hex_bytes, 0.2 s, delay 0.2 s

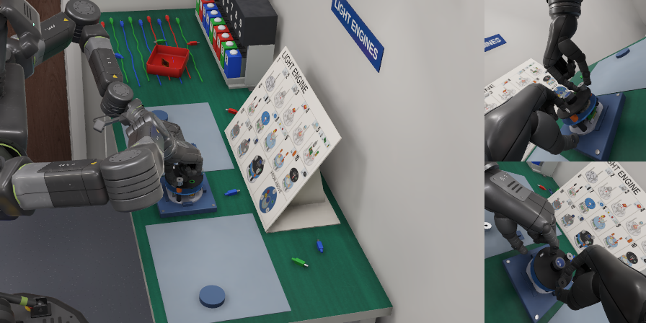R -60 1162 1443, 3 100 2, 72 -3 69, 6, tips 15 31 124, 16 60 126, 7 43 74, -10 40 66, -22 39 59. L -81 1185 1521, 45 84 -30, -70 54 46, 28, tips 15 -17 125, 15 -77 126, 6 -44 75, -10 -40 66, -21 -39 60. Base. Camera 1246, 5 60 79, 100 -8 0

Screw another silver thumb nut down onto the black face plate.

8018047FD7FE7FCCF7FFF8018177F380C7E77F88008008008008007F28088007F1800800800800800800BB6800800800800800800800800800800800800800800800800800800
